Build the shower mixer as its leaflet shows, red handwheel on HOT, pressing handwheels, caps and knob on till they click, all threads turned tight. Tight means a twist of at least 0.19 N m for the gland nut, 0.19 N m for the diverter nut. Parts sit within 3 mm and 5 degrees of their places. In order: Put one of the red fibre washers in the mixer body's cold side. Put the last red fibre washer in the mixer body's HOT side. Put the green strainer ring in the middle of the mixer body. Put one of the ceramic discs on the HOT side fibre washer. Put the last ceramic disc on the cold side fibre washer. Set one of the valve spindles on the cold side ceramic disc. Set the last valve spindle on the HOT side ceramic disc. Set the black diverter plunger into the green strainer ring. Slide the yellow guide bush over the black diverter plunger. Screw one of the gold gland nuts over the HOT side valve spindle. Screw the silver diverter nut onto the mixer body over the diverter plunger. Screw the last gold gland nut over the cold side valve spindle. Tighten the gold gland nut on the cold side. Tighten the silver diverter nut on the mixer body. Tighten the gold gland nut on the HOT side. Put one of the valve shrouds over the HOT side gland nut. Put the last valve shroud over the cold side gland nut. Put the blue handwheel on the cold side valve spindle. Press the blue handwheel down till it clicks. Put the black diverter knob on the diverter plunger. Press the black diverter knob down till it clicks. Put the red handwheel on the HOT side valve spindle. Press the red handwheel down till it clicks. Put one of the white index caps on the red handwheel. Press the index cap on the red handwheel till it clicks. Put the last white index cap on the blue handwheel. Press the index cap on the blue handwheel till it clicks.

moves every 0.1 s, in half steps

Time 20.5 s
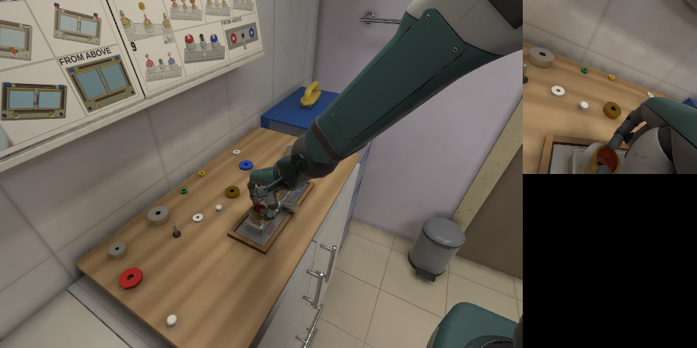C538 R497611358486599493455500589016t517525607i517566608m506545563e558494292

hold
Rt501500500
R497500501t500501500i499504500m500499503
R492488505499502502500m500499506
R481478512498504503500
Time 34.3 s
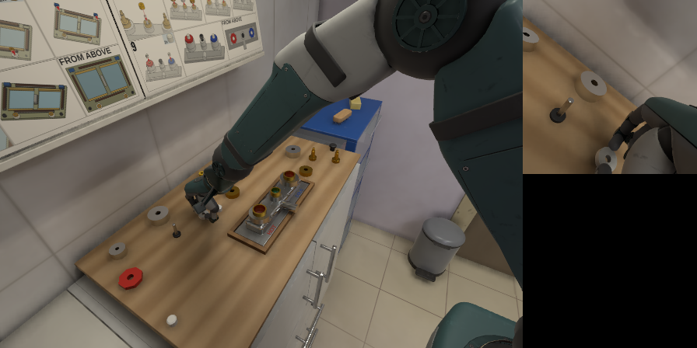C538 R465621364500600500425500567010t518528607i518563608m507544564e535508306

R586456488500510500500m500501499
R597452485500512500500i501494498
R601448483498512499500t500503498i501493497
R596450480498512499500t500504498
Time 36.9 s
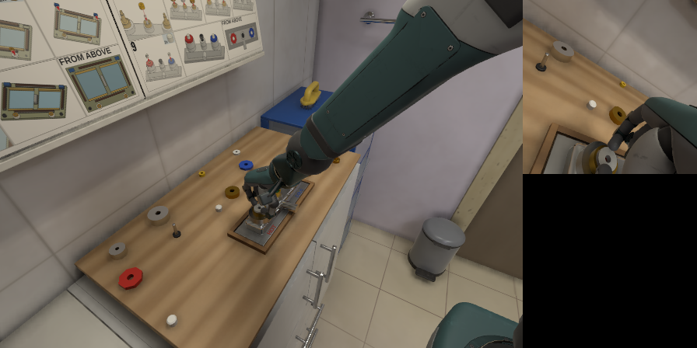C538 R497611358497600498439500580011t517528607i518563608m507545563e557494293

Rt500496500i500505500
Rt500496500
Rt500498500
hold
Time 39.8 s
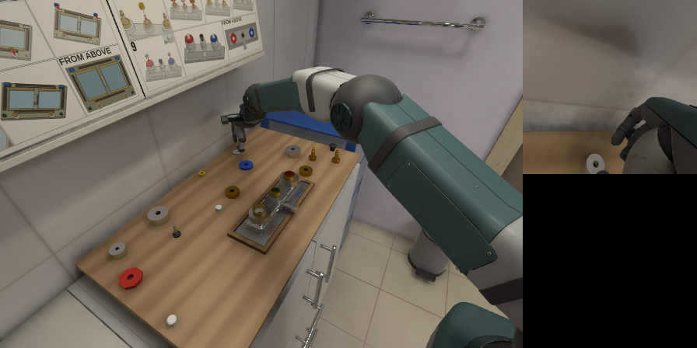C538 R477619439486599496470500595021t516521606i517572607m507543574e538544340

R497516501
R496532502
R495538501
R496532500
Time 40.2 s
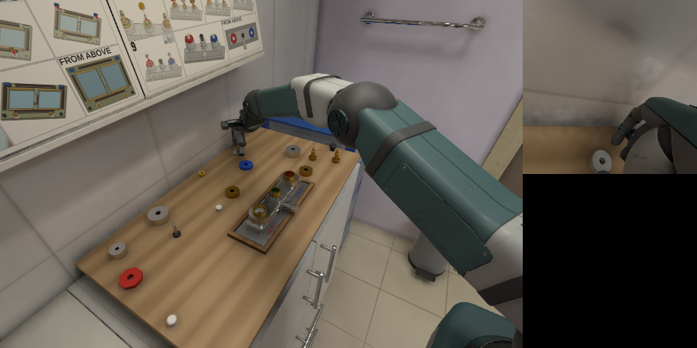C538 R477624440486599495470500595021t516521606i517572607m507543574e537547341

R497518498
R498508499
hold
Rt501505500i500495500
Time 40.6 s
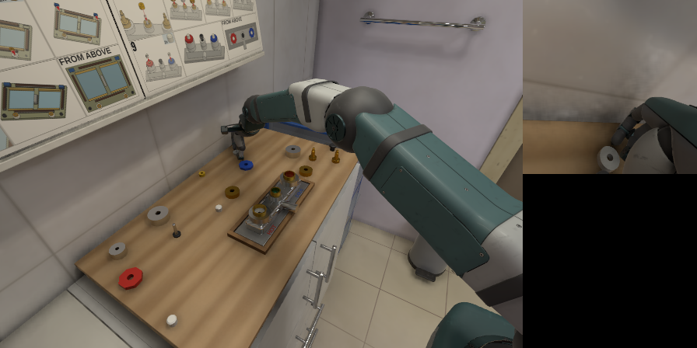C538 R476627440486599496470500595021t516521606i517572607m507543574e537548342

hold
hold
Ri500495500
Rt500501500
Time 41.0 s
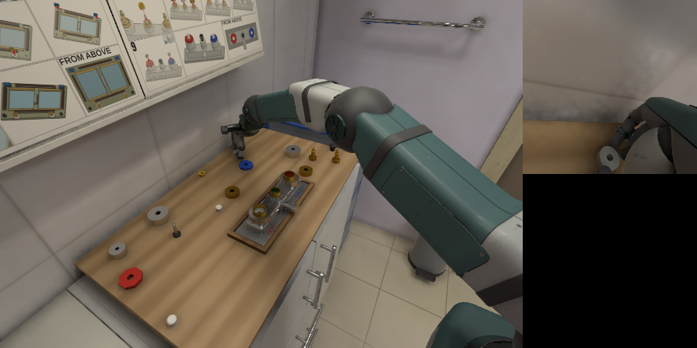C538 R476627440486599496470500595014t517526606i517567607m507543574e537548342

Rt500502500i500495500
Rt500503500i500495500
Rt500500501i500499500
Rt500502499i500498499m500500499
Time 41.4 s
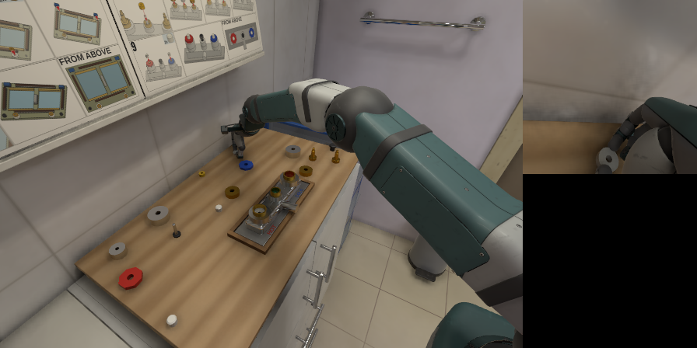C538 R476626440485599496470500595011t517527607i518563608m507543574e537548342

Rt500506498i501495497m500500497
Rt501508496i502493496
Rm500500497
Rt501509497i502490496m500500497
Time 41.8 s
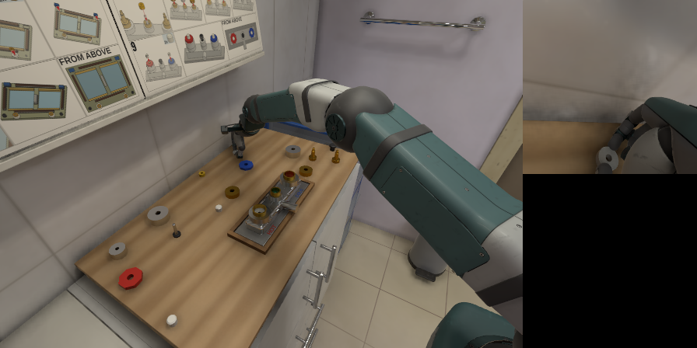C538 R476626440486599496470500595010t518529606i518564608m507543571e537548342

Rt500508497m500500497
Rm500500497
R501498498
R502490497m500500497
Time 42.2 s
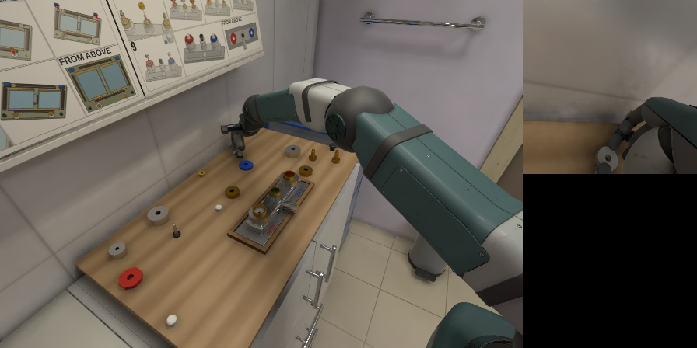C538 R477626440486599496470500595010t518529607i519563608m507543568e537548342

R507480492
R521474476i501490495m500500497
R540474456500502500500
R559472435500504500500
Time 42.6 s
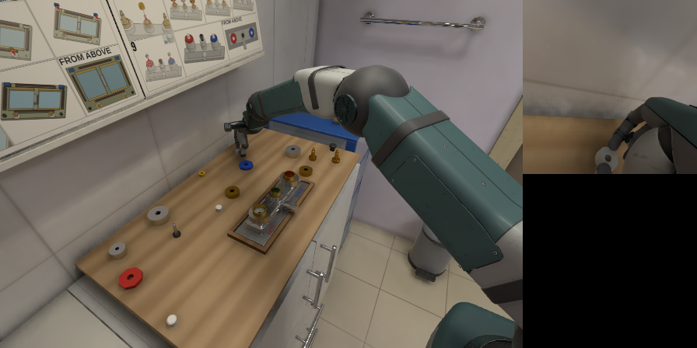C538 R481622435486599496471500596010t518529607i518563608m507543565e539538338

R568468424500504500500m500501498
R571466419498504499500
R571466419498504499500
R570466416498504499500
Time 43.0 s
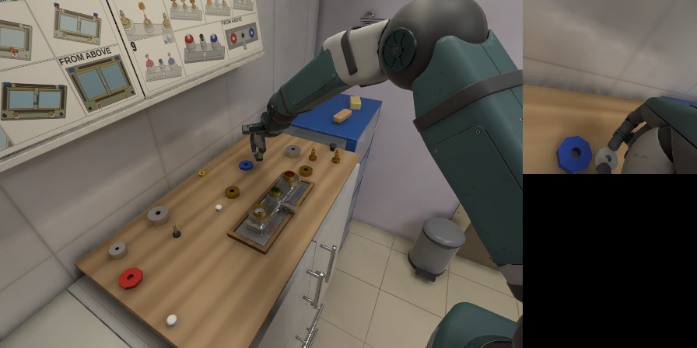C538 R495616419485599497474499597010t518529607i518563608m507544563e547517327

R569466415498504499500
R568466417498504499500
R566468416498504499500
R562468418498504499500
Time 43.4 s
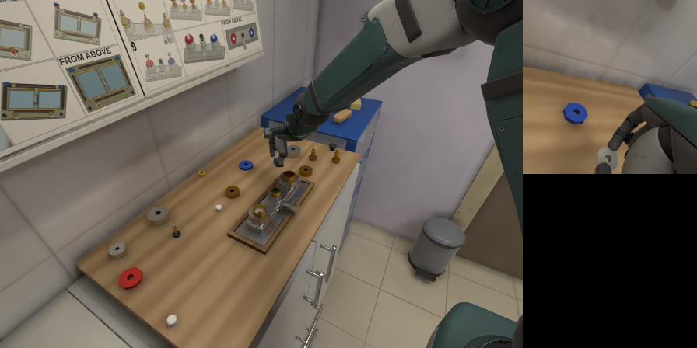C538 R507610404485599497476499597010t518529607i518563608m507544563e556503313

R555472426498504499500
R540478445
R527486462498502499500
R513492482
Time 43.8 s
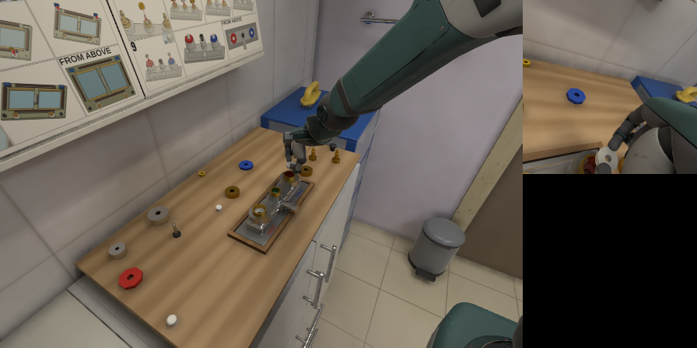C538 R518604390485599498479499598010t518529607i518563608m507544563e562496302

hold
R500500500498500499500
hold
hold
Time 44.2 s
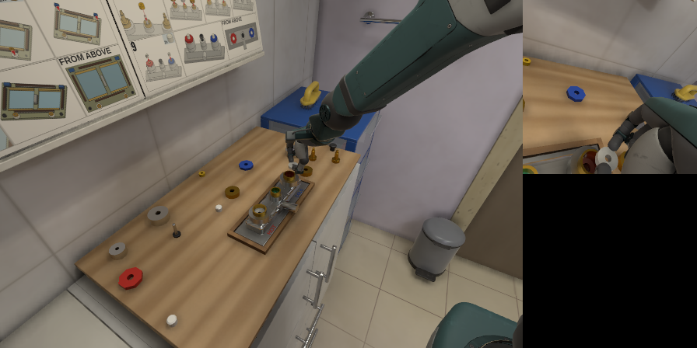C538 R519604389485599497479500598010t518529607i518563608m507544563e562496301

R495510501499502502500
R491520504498504503500
R490528506500504504500
R492530505
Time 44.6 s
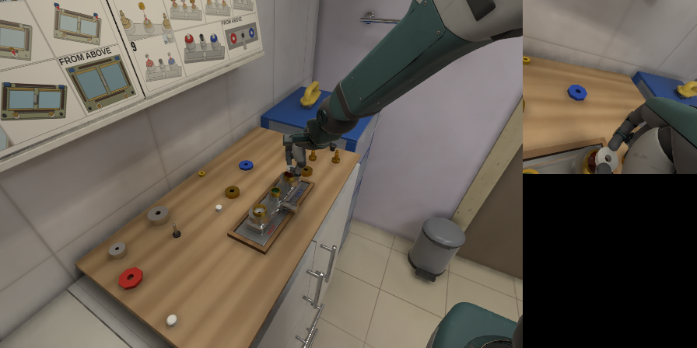C538 R517607390483599497481500598010t518529607i518563608m507544563e561497304

R495526501501502503500
R497518501
R500510500
hold
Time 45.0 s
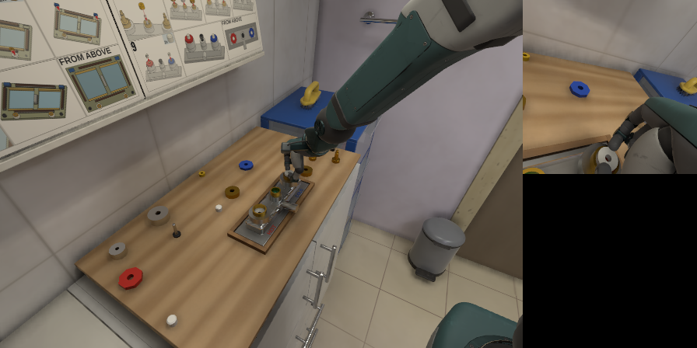C538 R517611390482598497482500598010t518529607i518563608m507544563e560499306

hold
Rt499504498i501495498
Rt499500500i500499500
Rt500498500i500502500
